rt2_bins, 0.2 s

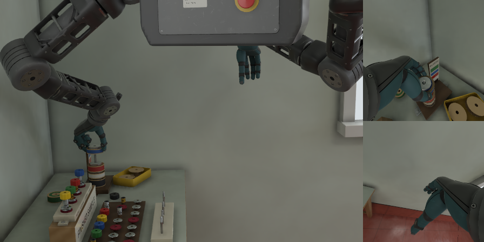R 525 74 367, 0 0 -100, 100 0 0, 96, tips 15 -12 123, 21 106 124, 4 106 125, -13 107 122. L 369 554 150, 40 -2 -92, -2 -100 1, 49, tips 16 -14 125, 24 -78 125, 6 -79 125, -10 -43 56. Base. Camera -1081 -275 591, 92 33 -21, 33 -94 -3

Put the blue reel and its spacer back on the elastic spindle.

0 128 128 128 128 128 128 0 128 128 128 128 128 128 128 128 128 128 128 128 128 128 111 128 128 128 164 128 128 128 128 128 128 128 128 128 128 128 128 128 128 128
